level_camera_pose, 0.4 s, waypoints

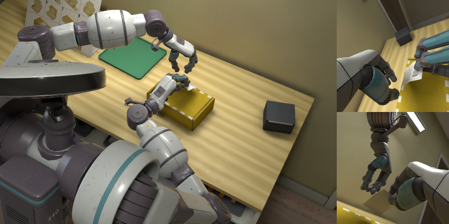R 87 1205 1111, 64 50 58, 37 -86 34, 0, tips 21 52 152, 29 68 154, 6 67 154. L 91 1215 1213, 1 100 -1, -100 1 -2, 20, tips 21 -38 153, 30 -78 155, 6 -78 155. Base. Camera 2206, 2 78 63, 100 -3 0
R522801528564550558537414534000t500500500i500500500m500500500 L523804553501600499400501498020t500500500i500500500m500500500 B500500500

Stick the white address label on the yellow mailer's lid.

R522811526568549555532413538000t501511497i500492497m501494497
